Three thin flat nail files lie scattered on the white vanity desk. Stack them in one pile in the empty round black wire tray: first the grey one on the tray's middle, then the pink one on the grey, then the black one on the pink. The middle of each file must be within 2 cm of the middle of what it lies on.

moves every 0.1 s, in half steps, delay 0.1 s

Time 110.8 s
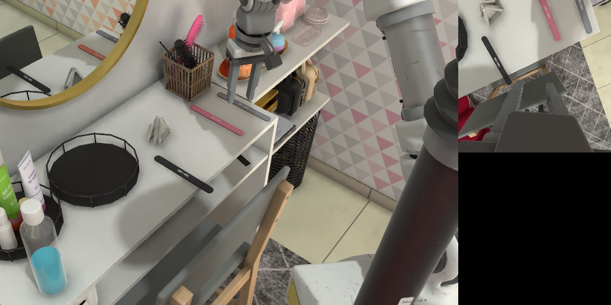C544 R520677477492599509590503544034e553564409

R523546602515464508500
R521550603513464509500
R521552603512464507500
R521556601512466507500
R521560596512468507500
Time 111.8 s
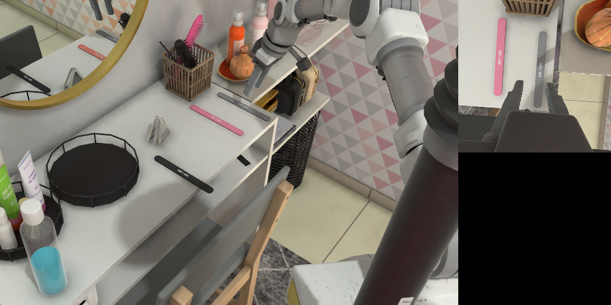C544 R529706521475595517560501580034e568605438

R502528510
hold
hold
hold
hold
R498502501
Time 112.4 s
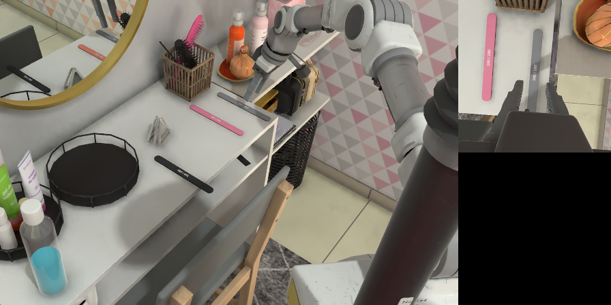C544 R529710522475595518560500580034e568608439

R495510503
R491524504
R488544508
R488556508
R492550506
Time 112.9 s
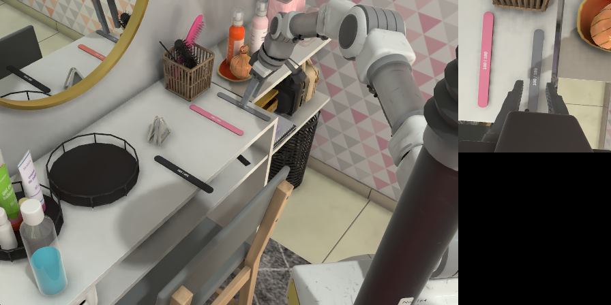C544 R527717523475595518560500580034e566616440

R495534504
R498516501
R500506500
hold
R500502500500500500466
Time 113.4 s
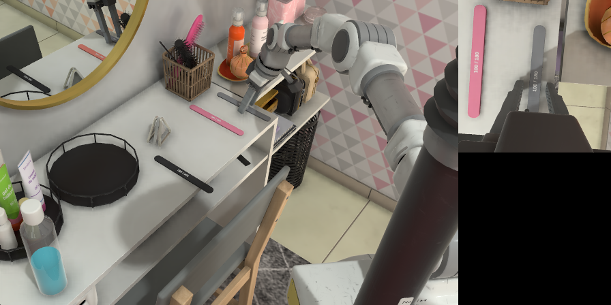C544 R527722524475595519560500580034e565620440

hold
hold
hold
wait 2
R500488500
R499472498
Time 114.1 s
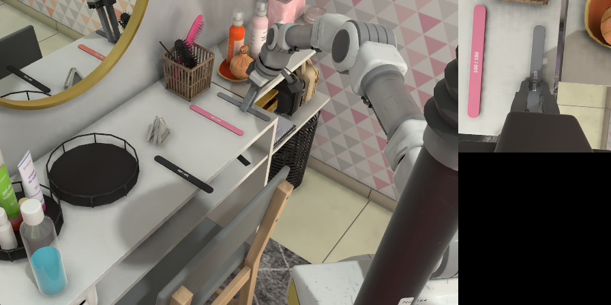C544 R527722524475595518560500580017e565620440

R496442497
R492418488
R481402474
R470406454
R453432433
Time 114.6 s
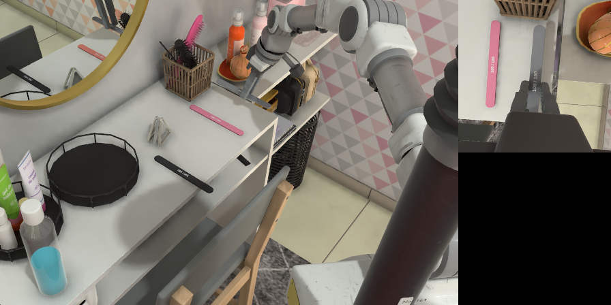C544 R523703519475595519560500580017e565601436

R442460414
R429486410
R422496413
R413500417
R408500421
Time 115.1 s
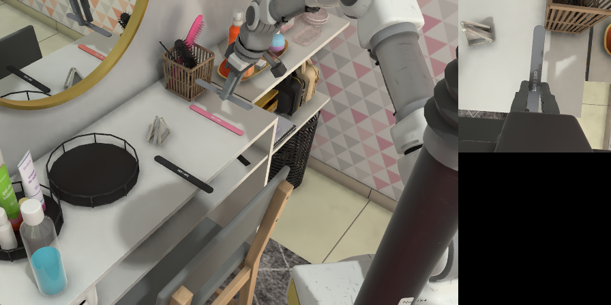C544 R508698500475595519560500580017e556585427

R404500426
R402500431
R400500432
R401500434
R399500435
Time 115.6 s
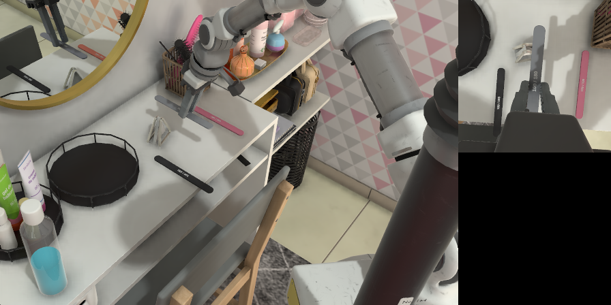C544 R485698482475595518560500580017e540582418

R399500439
R399500439
R398502437
R398508437
R401516440
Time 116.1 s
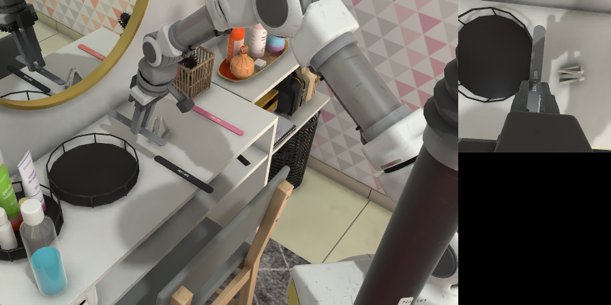C544 R457698465475595518560500580017e524586408

R414532448
R429544456
R457546474
R479536488
R497520499
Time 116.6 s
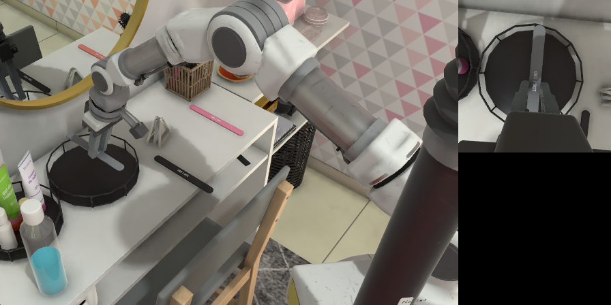C544 R443706456475595518560500580017e513596403

hold
R500500500
hold
hold
R500510500
R500524500
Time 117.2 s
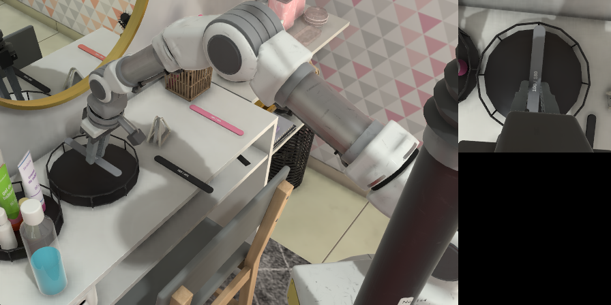C544 R442708456475595518560500580017e513597403

R500546500
R498554501
R500550500
R500534500500500500517
hold
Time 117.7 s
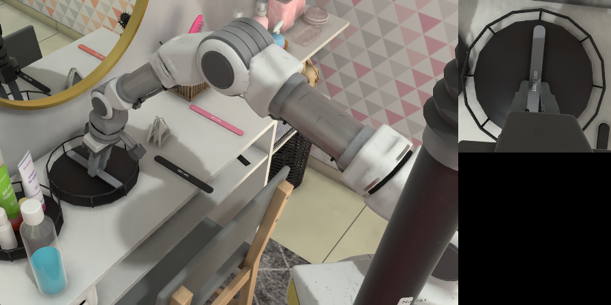C544 R442719456475595518560500580018e511604404

hold
R500500500
hold
hold
R500488500
R501472502
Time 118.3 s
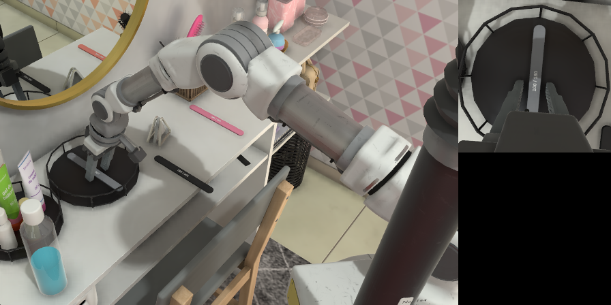C544 R442719456475595518560500580034e511605404

R504442505
R514422511
R532410525
R554418539499500498500
R572442555496500497500
